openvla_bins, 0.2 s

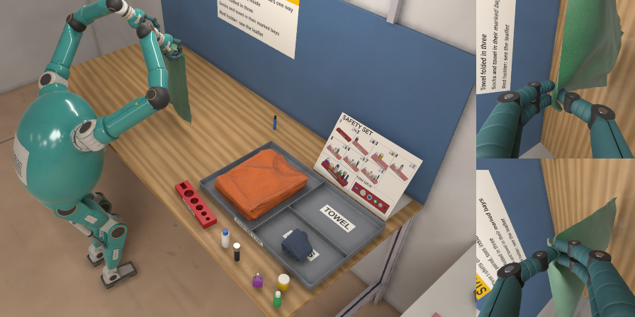R -267 -476 2019, 46 16 87, -63 75 20, 0, tips 0 -6 143, 12 5 144, -12 8 145. L -395 -607 2135, 64 32 70, -50 87 6, 0, tips 0 7 143, 12 -9 145, -12 -10 146. Base. Camera 1488, -1 -74 -68

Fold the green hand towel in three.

128 128 128 128 128 128 0 128 128 128 128 128 128 128 128 128 128 128 128 128 128 128 0 128 128 128 128 128 128 128 128 128 128 128 128
